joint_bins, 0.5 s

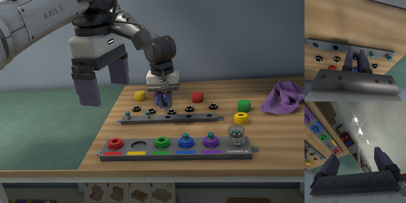R joints 79 11 -83 101 80 -97 89, 446 50 292, 0 0 -100, 0 -100 0, 94. L joints 20 68 -46 106 62 -74 -42, 392 433 80, 0 0 -100, -96 -27 0, 16. Torso joints 461. Base. Camera 772 -411 500, -41 82 -41, 91 40 -11

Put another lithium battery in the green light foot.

128 128 128 128 128 128 128 255 150 88 119 138 108 90 160 35 128 128 128 128
